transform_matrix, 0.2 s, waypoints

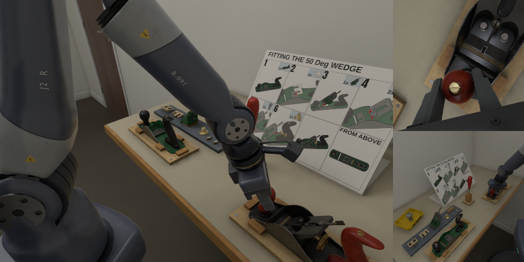R 306 -326 66, 23 -31 -92, -94 -31 -14, 38. Base. Camera -90 -360 464, 77 37 -51, 40 -92 -7
matrix: 0.242 -0.942 0.234 0.306 -0.899 -0.308 -0.312 -0.326 0.366 -0.135 -0.921 0.066; gripper: 0.038
base: 0.000 0.000 0.000

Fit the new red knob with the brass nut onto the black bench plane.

matrix: 0.242 -0.942 0.235 0.307 -0.899 -0.308 -0.312 -0.326 0.366 -0.136 -0.921 0.061; gripper: 0.028
